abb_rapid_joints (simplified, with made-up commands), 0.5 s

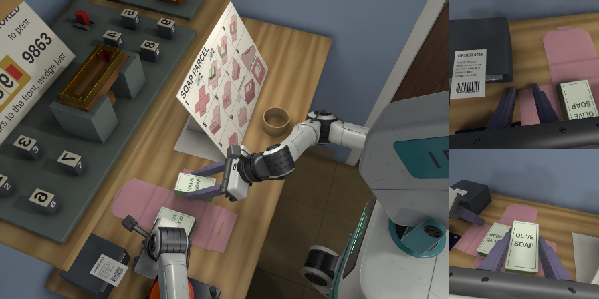R joints 62 17 -56 115 -152 91 55, 553 14 92, 74 30 -61, 31 -95 -8, 56. L joints 107 43 -108 98 -101 66 66, 596 210 22, 46 -2 -89, 11 -99 7, 36. Torso joints 202. Base. Camera 262 387 980, 26 -48 -84, -89 -46 -1
T_ROB_R: MoveAbsJ [61.9,17.1,-56.0,115.2,-152.0,91.2,55.0], v10, fine, tool0;
T_ROB_R: g_MoveTo 55.6;
T_ROB_L: MoveAbsJ [106.8,42.9,-108.0,98.1,-101.4,65.9,66.3], v10, fine, tool0;
T_ROB_L: g_MoveTo 35.6;
Set_torso [202.0];
Set_base [0.0,0.0,0.0];

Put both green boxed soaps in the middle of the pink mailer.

T_ROB_R: MoveAbsJ [70.7,9.7,-67.3,101.5,-153.1,95.6,65.7], v150, fine, tool0;
T_ROB_R: g_MoveTo 50.7;
T_ROB_L: MoveAbsJ [105.9,42.8,-108.6,98.3,-102.6,64.8,67.1], v20, fine, tool0;
